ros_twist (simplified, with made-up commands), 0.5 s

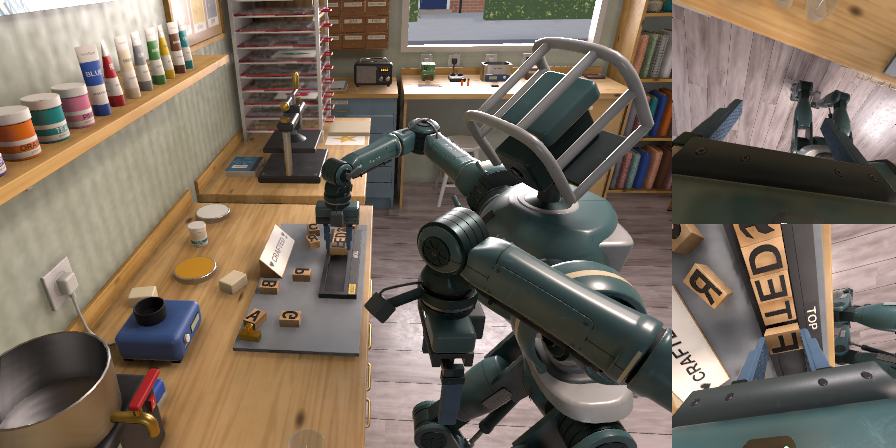R 408 -330 65, 0 0 -100, -100 8 0, 44. L 276 312 242, 0 0 -100, 0 -100 0, 110. Base. Camera 398 768 721, 1 -88 -48, -100 0 -2

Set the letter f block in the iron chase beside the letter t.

right_twist: {linear: {x: -0.001, y: -0.007, z: -0.040}, angular: {x: 0.00, y: 0.00, z: 0.00}}
right_gripper: {position: 0.033}
left_twist: {linear: {x: 0.000, y: 0.000, z: 0.000}, angular: {x: 0.00, y: 0.00, z: 0.00}}
left_gripper: {position: 0.110}
cmd_vel: {linear: {x: 0.000, y: 0.000}, angular: {z: 0.000}}
